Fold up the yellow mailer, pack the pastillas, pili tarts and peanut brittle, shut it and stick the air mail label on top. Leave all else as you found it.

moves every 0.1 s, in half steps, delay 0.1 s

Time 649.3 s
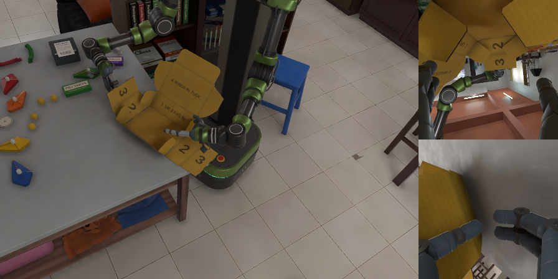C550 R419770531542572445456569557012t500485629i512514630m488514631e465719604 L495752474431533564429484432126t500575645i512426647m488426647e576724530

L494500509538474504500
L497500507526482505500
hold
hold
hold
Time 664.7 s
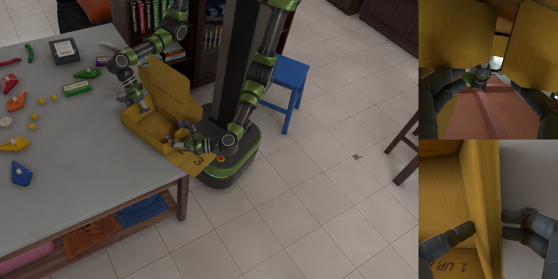C550 R445777511510599492424512563025t500478628i512520630m488520629e479722595 L488763475423512563438512422059t500539646i512463647m488463647e574723527

R491502508t500505499m500495499
R490500510t500506498i500495499m500495499 Li500503499
R490500510500502498500t500507498i500495499m500495499
R491500508492502489500t500507498i500495499m500495499 Lt500502499
R493500506483500479500t500507497i500495498m500495498
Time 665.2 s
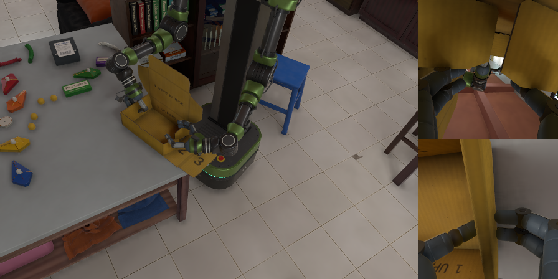C550 R444777512509599493424512564015t500483628i512515629m488515629e479722595 L488763475423512563438512422059t500539646i512463646m488463647e574723527

R495498503474500471500t500508497i500495499m500495499
R496498503470500465500t500508496i500495499m500495499 Lt500503500
R496498503468500464500t500508496i500495499m500495499 Li500502500
R496498503470500463500t500509495i500494499m500494499 Lt500503501
R498498500476500474500t500510494i500494498
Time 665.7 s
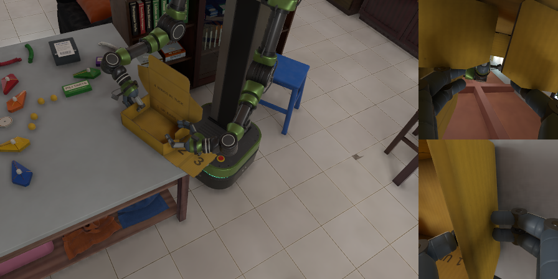C550 R444777513530592476429539559009t500485628i512511628m488511628e476721597 L488763475423512563438512422059t500539645i512463646m488463647e574723527

Rt500512492i500494498m500494498
Rt500513491i500494498
Rm500494498
Rt500514490i500493498
R500498500500500498500
R500500500502500500500t500515489m500493498
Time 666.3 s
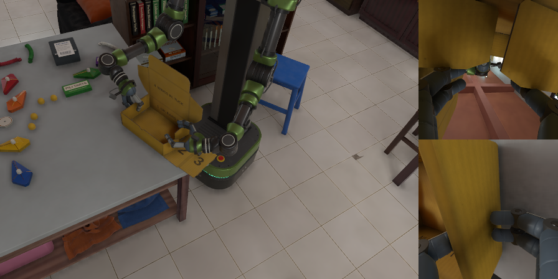C550 R444777512535589470432546557009t500485629i512511628m488511627e474721597 L488763475423512563438512422059t500539646i512463646m488463647e574723527

R502502500507500507500
R502504500513500516500 Lt500502500
R502506500517500521500 Li500501501
R502510500519500523500
R502516500516500519500
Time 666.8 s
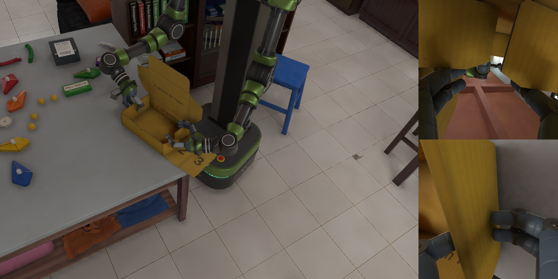C550 R443777513528593477429537560008t500486628i512511628m488511628e475721597 L488763475423512563438512422059t500539646i512463647m488463647e574723527

R502522500513500514500
R502530500508500509500 Li500502500
R502534502505500505500
R502534502t500512493i500492498m500492498 Lt500501500i500501499
hold
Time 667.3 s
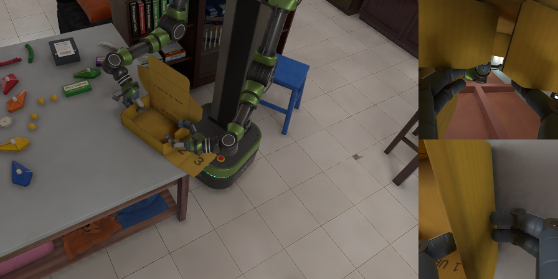C550 R443779512520597483426526562006t500487626i512510627m488510626e477721596 L488763475423512563438511422060t500540645i512463647m488463647e573723527

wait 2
Lt500501500
R502526502 Lt500500501
R502530502 Lt500500501
R502534502 Lt500500501i500500501
R505534503 Lt500500499
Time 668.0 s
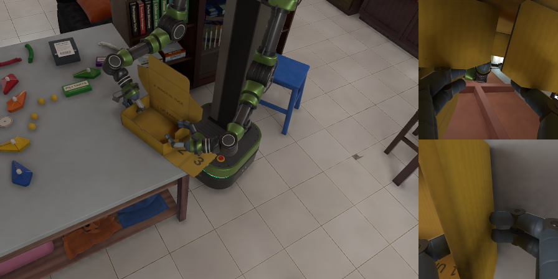C550 R443780512519597483426526562006t500486627i512510626m488510626e477721596 L488763475423512563438511422059t500539646i512463646m488463647e573723527

R505530503 Lt500500499
hold
Li500501500
Li500501499
Lt500501500
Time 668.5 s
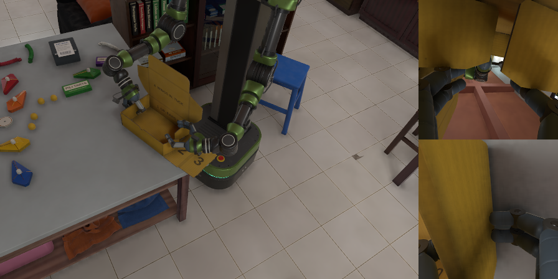C550 R443782512519597483426526562006t500486627i512510626m488510626e477721595 L488763475423512563438512422059t500538645i512462647m488463647e573723527

hold
hold
R505526503
R505530503
R505534503
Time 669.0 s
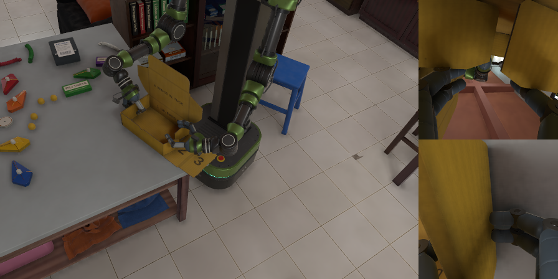C550 R443782512519597483426526562006t500486627i512510626m488510626e477721595 L488763475423512563438511422059t500538645i512463646m488463647e573723527

R505534503
R505532503
Li500500501
hold
hold
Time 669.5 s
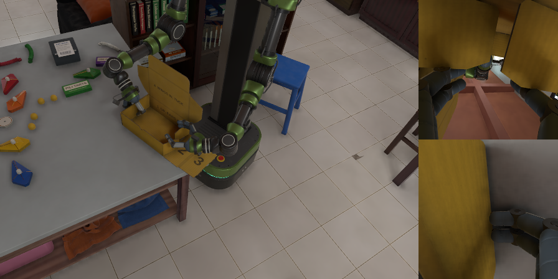C550 R443784512519597483426526562006t500486627i512510626m488510626e476721595 L488763475423512563438512422059t500538645i512462647m488463647e573723527

Lt500502500
R507520503t500510495i500494499m500494499
R509512502t500503499i500498500m500498500
R510504500t500499500i500501500m500501500
R514494497
R515484495 Lt500506501i500496500m500496500
R511476496i500499500m500499500 L503508504t500509500i500494499m500494499
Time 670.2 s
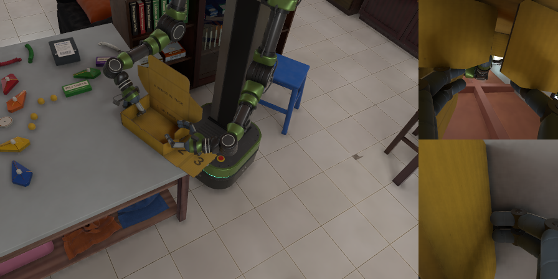C550 R444784512520597484426525562011t500484627i512512626m488512626e477721595 L487763475423512563438512422059t500538645i512461647m488463647e574723527

R507470496498500498500t500498502i500503504m500504504 L503506505500500500500t500510500i500493499m500494500
R504466499t500500501i500501503m500501503 Lt500509500
R502466502497500495500t500504498i500498500m500498500 L503506505498500500500t500508500i500494499
R498464502489500486500t500506497i500495497m500496498 L503506505
R497462505478500474500t500504498i500496497 Li500496500
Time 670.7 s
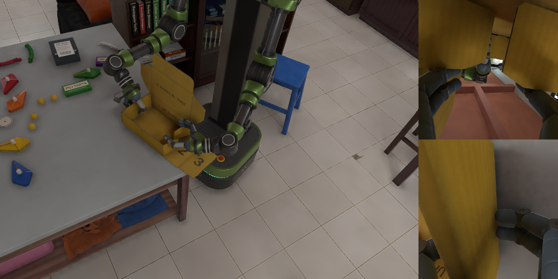C550 R445779511521596483426527562015t500483629i512515630m488515630e477722596 L488763475423512563438511422073t500546646i512457646m488456647e574724528

R495462505470500465500t500502500i500497499m500497499 Lt500497500i500503501m500503500
R495462505467500460500i500497499 Lt500488499i500510500m500508499
R493462506465500458500t500506496i500495498m500496498 Lt500479497i500517499m500515498
R493462506465500458500m500495498 Lt500480497i500516499
R493466506462500457500 Lt500492499i500508500m500504500
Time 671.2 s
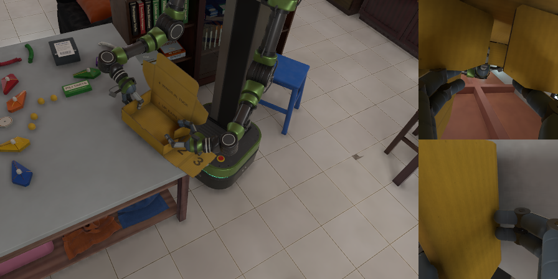C550 R444772512539586468434551555015t500483630i512515630m488515629e474721597 L488763475423513563438511422058t500537645i512460646m488464646e574724528

R495472505462500457500t500509494i500492497m500493497 Lt500509502i500499501m500494501
R495474505460500455500t500514491i500489497m500489497 Lt500517502i500491501m500487501
R495472507459500449500t500518487i500485497m500485497 Lt500518502i500490501
R497470507454500444500t500519486i500483499 L504510507498500502500t500515500i500491500
R497470507451500441500 Lt500512500i500492500
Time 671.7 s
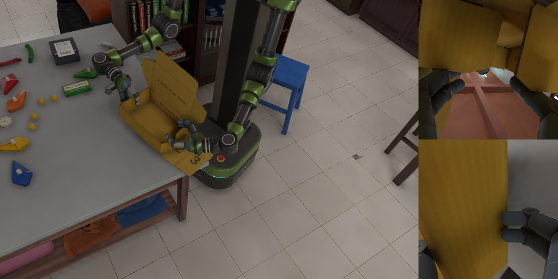C550 R443769512554571454446571545025t500481632i512523624m488523625e470720597 L488762475423513563438511422063t500539645i512459647m488459646e574724528

R499472504454498446500m500480502 Lt500509499i500494500
hold
Lt500502500i500501500
Li500504500
R487442484464498475500 Lt500498500i500506500
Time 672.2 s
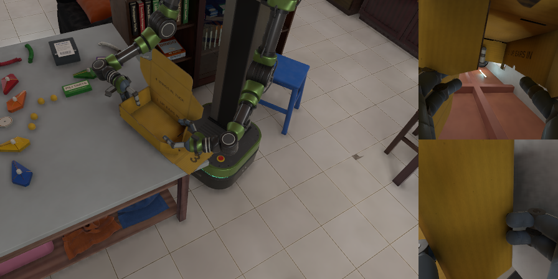C550 R445772515564558449459581541029t500481633i512527621m488527621e467719596 L488762475423513563439513422081t500551645i512449646m488457646e574724528

Lt500497500i500507501
R484438483 Lt500496500i500508501
Lt500496500i500509501
Li500510501
Lt500498500i500510501
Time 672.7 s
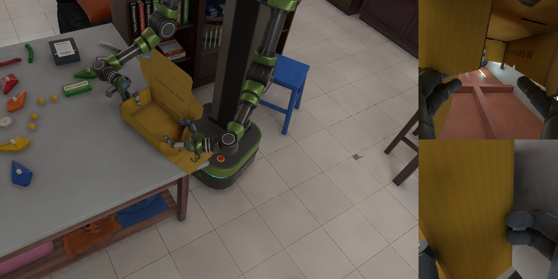C550 R445772515564558449459582541029t500481633i512527621m488526621e467719596 L488762475423513563439514422076t500547645i512451646m488457646e574724528

Lt500498501i500511501
Li500511501
Li500511500
hold
Li500510500
